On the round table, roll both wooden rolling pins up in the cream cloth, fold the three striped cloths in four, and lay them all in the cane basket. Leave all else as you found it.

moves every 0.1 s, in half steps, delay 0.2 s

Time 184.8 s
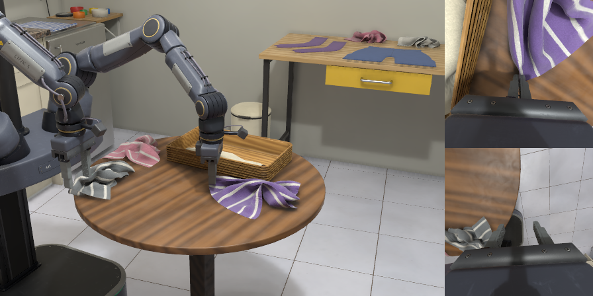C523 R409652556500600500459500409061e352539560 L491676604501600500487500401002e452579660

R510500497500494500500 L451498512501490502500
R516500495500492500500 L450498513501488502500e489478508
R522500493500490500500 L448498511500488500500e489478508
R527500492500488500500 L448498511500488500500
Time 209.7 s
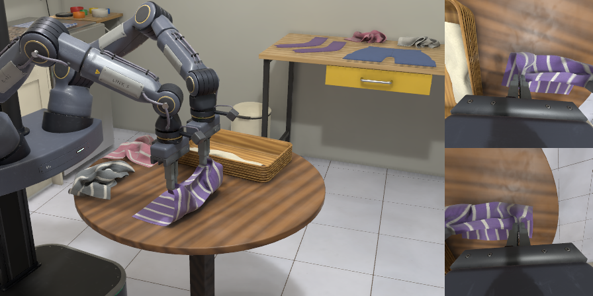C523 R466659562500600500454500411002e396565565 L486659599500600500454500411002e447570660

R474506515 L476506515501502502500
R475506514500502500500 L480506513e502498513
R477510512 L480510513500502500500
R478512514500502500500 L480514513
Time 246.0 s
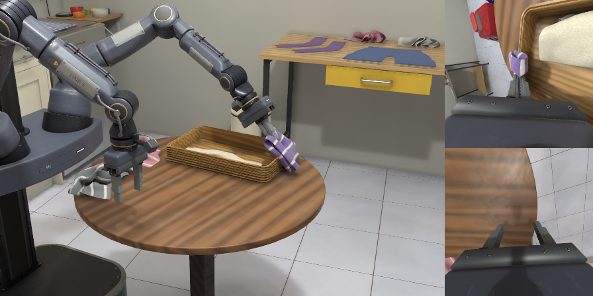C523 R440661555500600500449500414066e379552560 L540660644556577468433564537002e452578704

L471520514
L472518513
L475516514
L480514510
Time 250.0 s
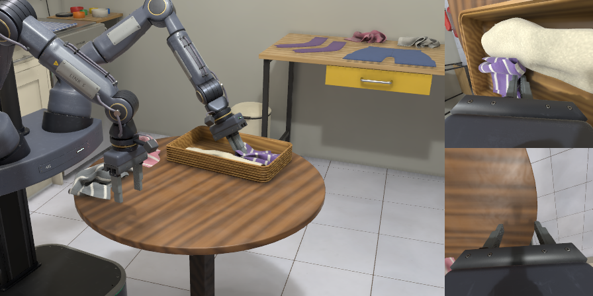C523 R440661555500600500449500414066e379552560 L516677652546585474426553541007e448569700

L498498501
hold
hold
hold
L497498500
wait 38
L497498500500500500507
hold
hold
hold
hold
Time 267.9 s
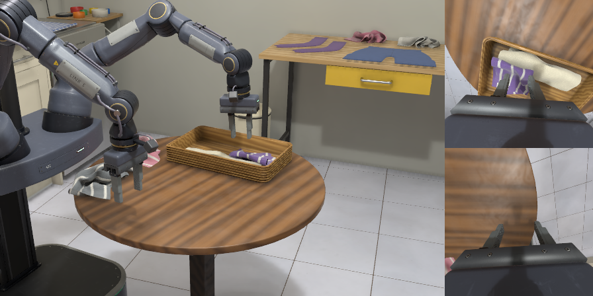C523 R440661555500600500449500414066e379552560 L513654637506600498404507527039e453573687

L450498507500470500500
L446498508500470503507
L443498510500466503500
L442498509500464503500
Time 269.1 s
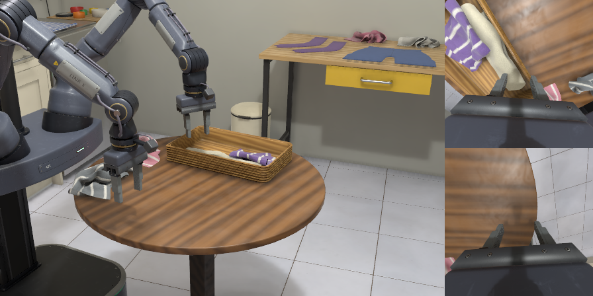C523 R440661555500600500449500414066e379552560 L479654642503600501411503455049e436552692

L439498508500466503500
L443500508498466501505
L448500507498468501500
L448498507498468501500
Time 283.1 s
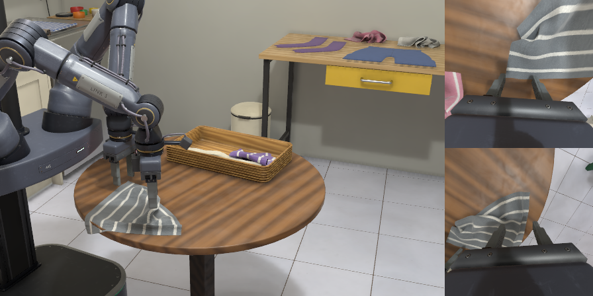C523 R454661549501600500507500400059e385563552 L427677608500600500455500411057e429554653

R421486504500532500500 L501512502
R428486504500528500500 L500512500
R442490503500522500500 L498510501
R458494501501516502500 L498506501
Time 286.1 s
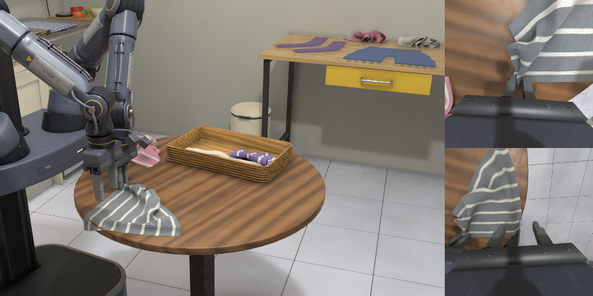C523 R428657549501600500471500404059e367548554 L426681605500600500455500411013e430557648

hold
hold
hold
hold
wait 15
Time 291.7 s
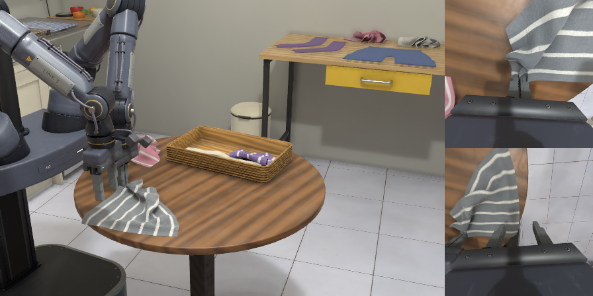C523 R428657549501600500471500404059e367548554 L427680606500600500455500411002e430557650

L517494512
L521498514
L525500516
L524500519
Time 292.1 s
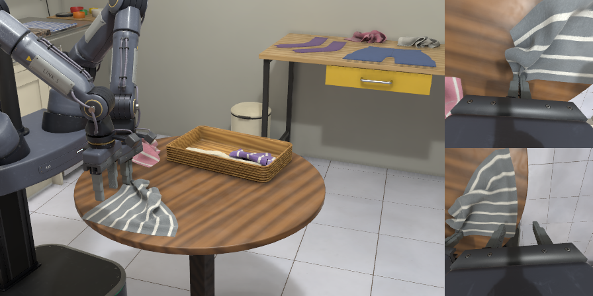C523 R428657549501600500471500404059e367548554 L430678608500600500455500411002e431555653

L527498520
L530498523
L532498523
L532500523
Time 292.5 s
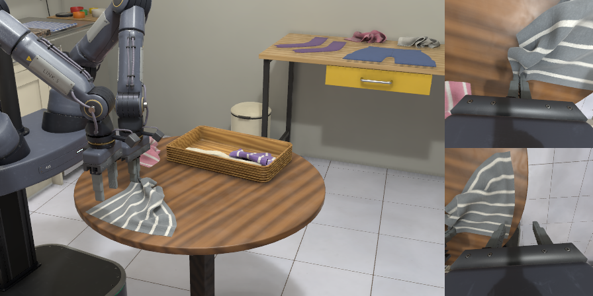C523 R428657549501600500471500404059e367548554 L435678611500600500455500411002e434556657

L532500523
L530500523
L528498521
L528498521
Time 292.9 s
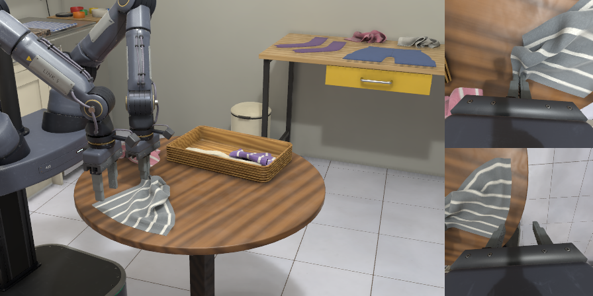C523 R428657549501600500471500404059e367548554 L442678616500600500455500411002e436556662

L524500519
L520500517
L515498514
L513498510
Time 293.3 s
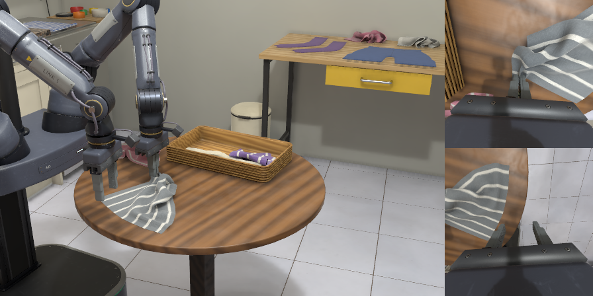C523 R428657549501600500471500404059e367548554 L448678620500600500455500411002e438557666

hold
hold
hold
R495502514500504500500 L500498500497504502500
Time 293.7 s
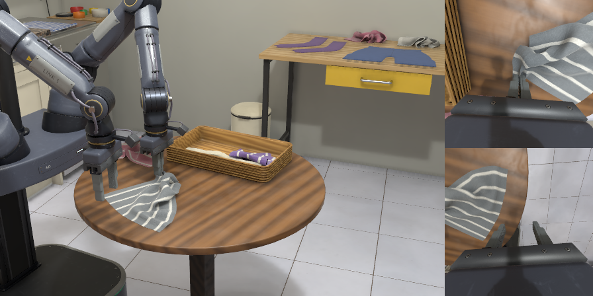C523 R428657549501600500471500404059e367548554 L451678622500600500455500411002e439557668

R493506528500510500500 L500496500492506503500
R490510540500516500500 L500496500491508504500
R488512547500520500500 L498496501489512506500
R487514552500522500500 L500496500486514508500
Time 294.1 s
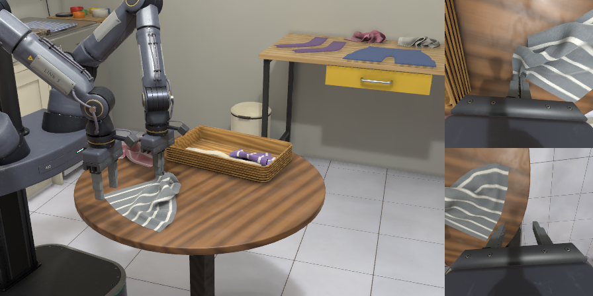C523 R427658553501600500466500406059e367548555 L451678622499600496452496412002e440557670

R484516559500524500500 L498496501484514509500
R484518562500524500500 L500494500486514511500
R482518563500526500500 L500494500486516511500
R485518564500526500500 L500494500484518512500
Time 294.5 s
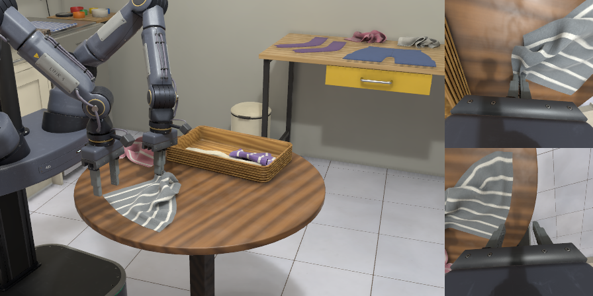C523 R424661564500600500451500413059e369546560 L451677622492599488444485418002e443559677

R487518562500526500497 L497494502484518512500
R487520560500524500500 L497494500484518512500
R488520557500522500500 L497494500487516512500
R493518550500518500500 L498494501488514511500
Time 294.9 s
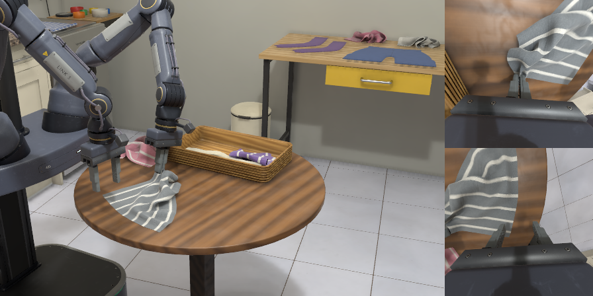C523 R422665577500600500436500423059e373545567 L451676622482596478437472428002e447564687

R495516544502514499500 L497494502488514511500
R498518541502512499500 L497496502488514511500e517534532
R499518538500512500500 L497496500490512510500
R502518536500510500500 L497496500493508508500
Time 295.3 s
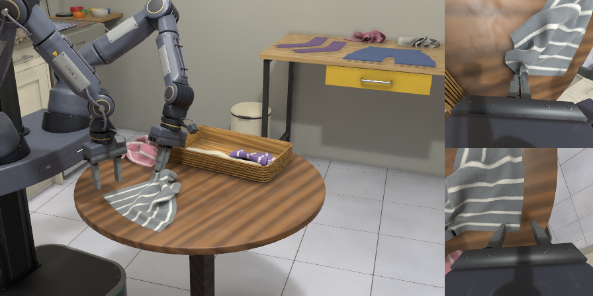C523 R420669587501600500427500432056e378545575 L451675622471592473432460438002e450570694

R502518533500510500500 L497496500496506505500
R503518530500508500500 L498496501500504503500
R502516526500506500500
R500516520502504499500
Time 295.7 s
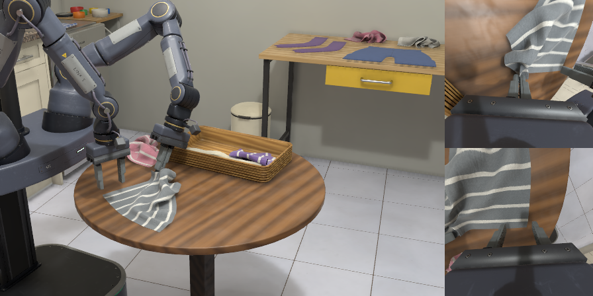C523 R421673594500600500422500438056e383547581 L451675622465589471431454444002e452574698

R501514512502504499500
R499514506
R500514503
R498516501
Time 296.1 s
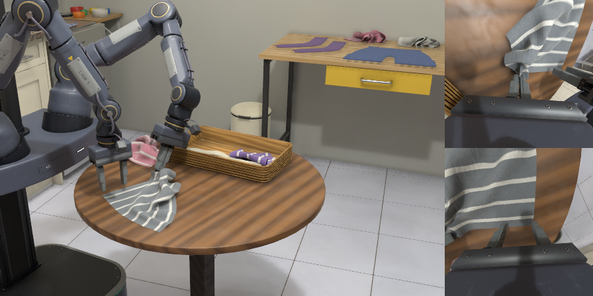C523 R422677598500600500420500440056e386549585 L451675622465589471431454444002e452575698

R497516500
R499514498
R499512498
R499510498
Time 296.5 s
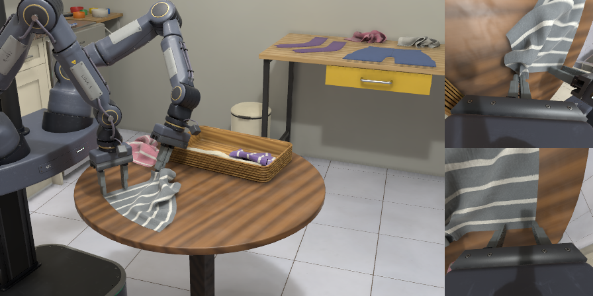C523 R422680598500600500420500440056e389551586 L451675622465589471431454444002e452575698

R497506500
L499500498
hold
hold
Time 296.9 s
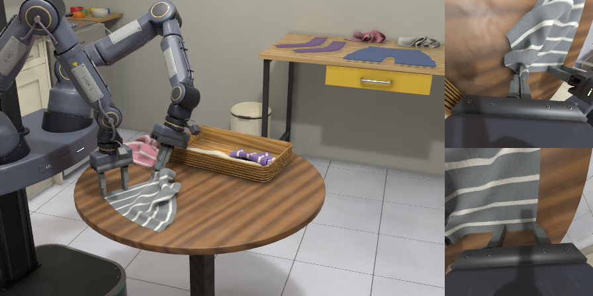C523 R422681598500600500420500440056e390552586 L451675622465589471431454444002e452575698

hold
R498506501500500500495
R501506502500500500490
R502506503
R502506503500500500490
R501506504500500500496
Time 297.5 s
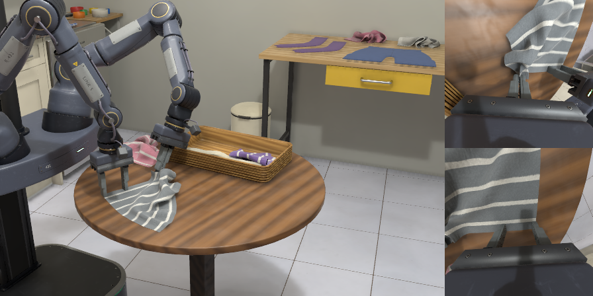C523 R422681598500600500420500440055e390552586 L451675622465589471431454444002e453575698

R501506504500500500490
R501506504
R502506503500500500497
R502506503
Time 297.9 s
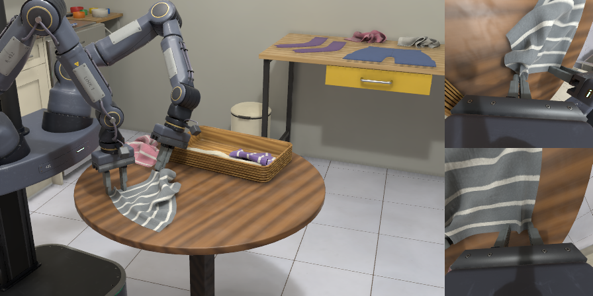C523 R423681599500600500420500440035e390552587 L451675622465589471431454444002e453575698

R502506503500500500495
R502506503
R501506504500500500495
R501506504
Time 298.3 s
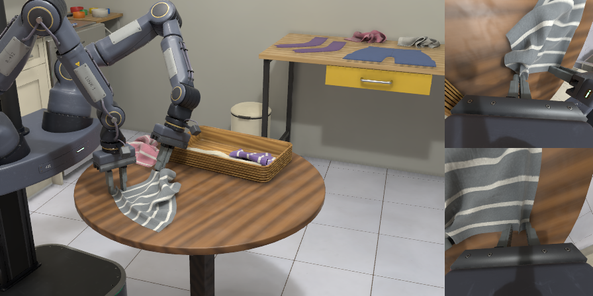C523 R424681599500600500420500440027e391553587 L451675622465589471431454444002e453575698

R501506504500500500495
R502506503
R502506503500500500495
R502506503
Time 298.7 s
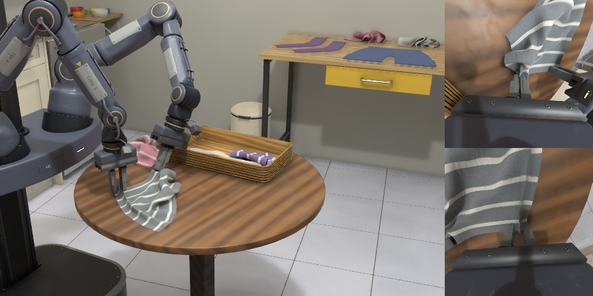C523 R425681600500600500420500440018e391553588 L451675622465589471431454444002e453575698

R501506504500500500493e507508492
R501506504500500500493e507508492
Re505506496
hold
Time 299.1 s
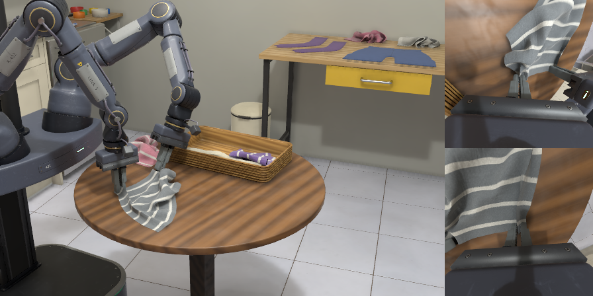C523 R425681601500600500420500440004e391553587 L451675622465589471431454444002e452575698

hold
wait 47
R499498498505498496500 L497494500502500496500
R500488497507496492500 L498490497505498494500
R501476494509496488495 L496484495507498490500
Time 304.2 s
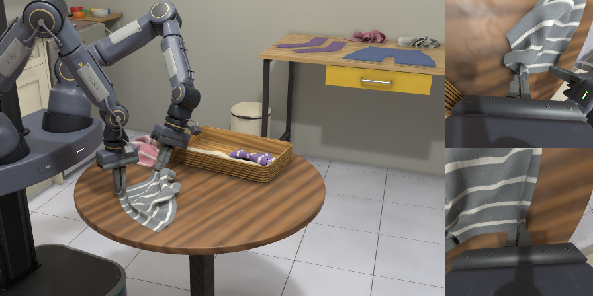C523 R425681601500600500420500440003e391553587 L451675622465589471431455444002e452575698

R499468496510494487500 L498482497509498488500
R500464493512494486500 L498480497510496487500
R500462493512494486500 L498478494510496487500
R500458493510494487500 L498476494510496487500
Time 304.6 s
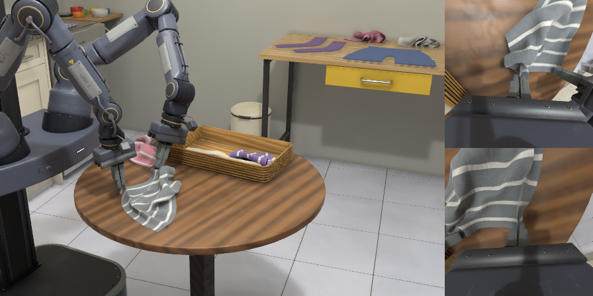C523 R426677600508599507423510438002e387550581 L451672621472593476429463441002e450570695

R500458493509492488500 L496474495509496488500
R500458493507492490500 L496472495508494491500
R501458492505494494500 L496472495506494495500
R501460492503494498500 L496470495503494498500
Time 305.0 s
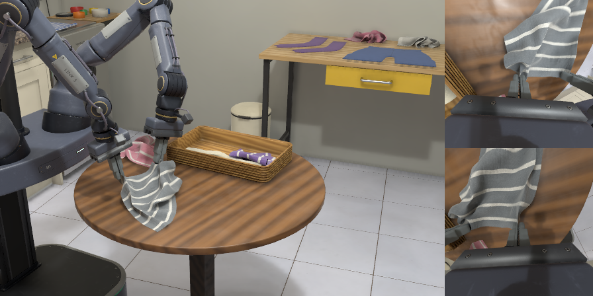C523 R426668598516598514427522435002e378546573 L451667620480596481428473436002e445562690

R502460489502492499500 L496468495502494499500
R503460488500492500500 L497464492500494500500
R506458488500492500500 L497462492500494500500
R508456487500492500500 L498458494500492500500
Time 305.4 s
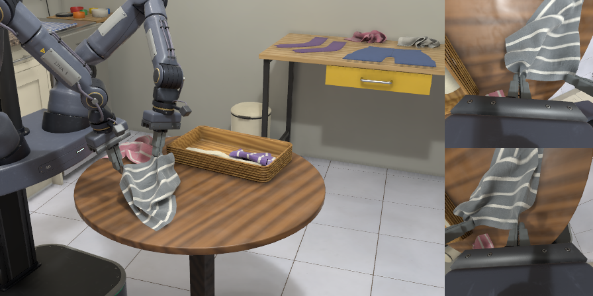C523 R427660596518597517431525432002e371543567 L450661619483597483431476432002e442558689

R508456487500490500500 L498456494500492500500
R508456484500490500500 L498454494500490500500
R508456484500490500500 L500452493500490500500e484484509
R508456487500492500500 L498454494500490500500e486486511
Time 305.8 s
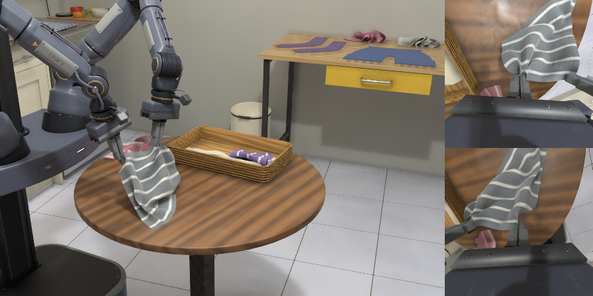C523 R429651593516597518435524428002e365542564 L450652618484597482435475428002e438554690

R509456488500492500500 L500452493500490500500
R506458488500492500500 L498454494500492500500
R503458488500490500500 L498456494500492500500
R501460492500492500500 L499458496500492500500
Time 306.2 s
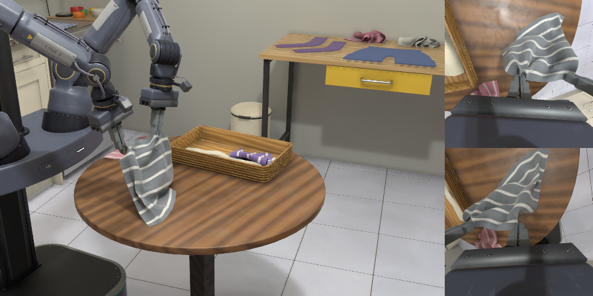C523 R431642590515597519440524424002e360540563 L450643616485597481440475424002e434550692

R500460493500492500500 L498458497500492500500
R498462494500492500500 L496460498500492500500
R496462495500492500500 L495462496500492500500
R495460496500494500500 L493460498500492500500
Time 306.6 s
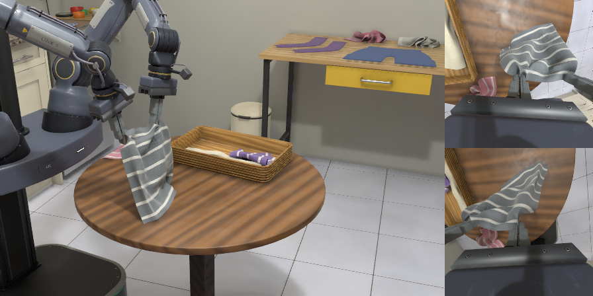C523 R431634589514597520444524421002e356539562 L450634615486597480444475421002e430547693

R496462498500494500500 L492462499500494500500
R496462498499494498500 L490462500500494500500
R496462498500492500500 L488460501500494500500
R495460496500492500500 L488460501500492500500
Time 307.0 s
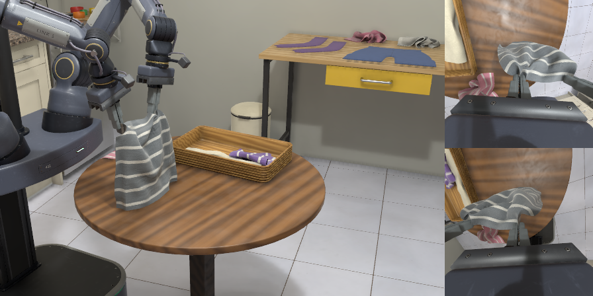C523 R431626588513597521448524418002e352538562 L449626615487597479448475418002e426545694

R496462495500494500500 L488462501500494500500
R496466498500494500500 L488466501500494500500
R497468500500494500500 L490468503500494500500
R497472500500494500500 L490472503500494500500
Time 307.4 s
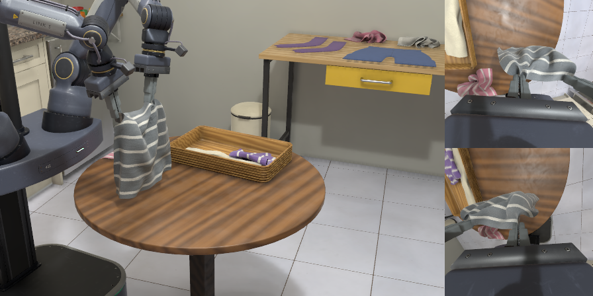C523 R430619587512597521452524416002e349537562 L447618615488597479452475416002e422542696

R496476498 L490476503
R496480498500496500500 L491480502500498500500
R499484498 L494484502500498500500
hold
